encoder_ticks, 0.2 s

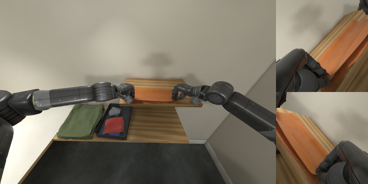R joints 58 63 -47 116 64 -51 21, 508 -213 359, 33 19 -92, 80 46 39, 0, tips 10 39 124, 18 46 124, 2 51 127, -13 46 121, -28 88 110. L joints 95 41 -93 115 43 -51 64, 514 36 358, 33 -19 -92, -80 46 -38, 0, tips 17 -38 126, 23 -51 126, 4 -46 124, -13 -47 122, -28 -49 110. Torso joints 399. Base. Head 0 35. Camera 80 -1 707, 81 0 -58, 0 -100 0
2709,2765,1513,3373,2780,1463,2285,0,10,39,124,18,46,124,2,51,127,-13,46,121,-28,88,110,3132,2512,993,3360,2538,1465,2771,0,17,-38,126,23,-51,126,4,-46,124,-13,-47,122,-28,-49,110,399,0,0,2048,2049,2451

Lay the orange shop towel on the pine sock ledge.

2705,2764,1510,3374,2776,1462,2285,0,17,61,115,20,35,119,4,41,122,-13,47,121,-28,89,110,3126,2510,991,3354,2539,1469,2769,0,17,-66,115,19,-37,119,5,-42,122,-13,-47,122,-27,-49,110,399,0,0,2048,2049,2451
